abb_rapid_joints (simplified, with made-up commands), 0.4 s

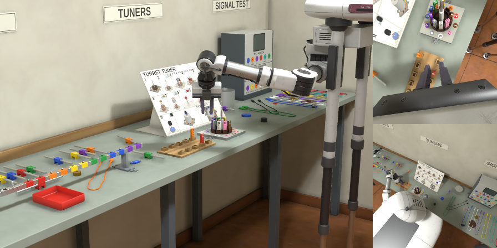R joints -108 86 75 80 74 102 82, 496 484 146, 21 -33 -92, -84 -54 0, 22. Torso joints 565. Base. Camera -793 2336 659, 58 -78 -24, -80 -60 -1
MoveAbsJ [-107.8,86.1,75.1,79.6,73.5,101.7,81.5], v10, fine, tool0;
g_MoveTo 21.9;
Set_torso [565.0];
Set_base [0.0,0.0,0.0];

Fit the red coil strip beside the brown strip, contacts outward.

MoveAbsJ [-97.2,88.4,82.2,60.3,76.2,108.3,122.0], v200, fine, tool0;
g_MoveTo 24.9;
Set_base [-0.1,0.1,0.0];
